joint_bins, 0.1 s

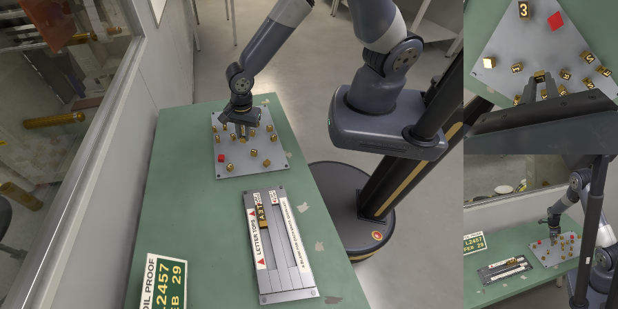R joints -28 46 92 0 42 -56, 456 209 56, 1 0 -100, 99 -10 1, 20. Torso joints 527. Base. Camera 280 733 594, 27 -60 -75, -95 -30 -10

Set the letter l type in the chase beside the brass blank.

121 127 127 128 129 158 0 128 128 128 128
